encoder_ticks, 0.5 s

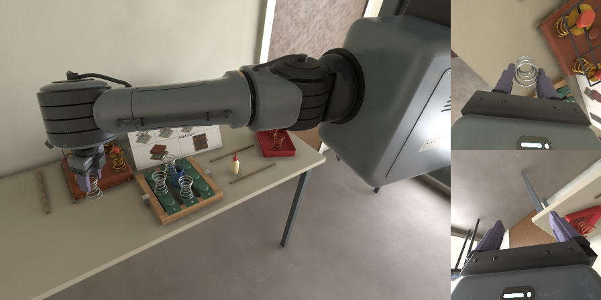R joints -41 9 -16 142 48 -77 -11, 251 -244 109, 34 0 -94, 33 94 12, 94. L joints 88 85 -110 85 -63 -5 -34, 382 647 148, 9 13 -99, 83 -55 0, 46. Torso joints 636. Base. Camera -319 528 773, 71 -32 -62, -37 -93 5
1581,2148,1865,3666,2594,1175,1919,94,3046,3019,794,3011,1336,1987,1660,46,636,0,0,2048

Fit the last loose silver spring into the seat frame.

1578,2129,1873,3662,2588,1180,1904,94,3101,3002,838,3229,1204,1920,1886,36,638,0,0,2048
